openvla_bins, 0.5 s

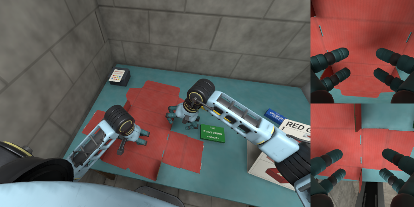R 107 83 614, -16 53 83, 93 35 -4, 57, tips 19 -36 119, 19 37 119, -19 37 119, -19 -36 119. L -91 154 613, 9 48 87, -96 -19 20, 36, tips 19 26 111, 19 -26 111, -19 -27 111, -19 26 111. Base. Head 17 54. Camera 1512, 0 -59 -81

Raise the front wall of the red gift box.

128 128 128 128 128 128 131 128 128 128 128 128 128 128 128 128 128 128 128 127 130 125 132 141 154 82 128 128 128 128 128 128 128 128 128 128 128 128 128 128 128 128 128
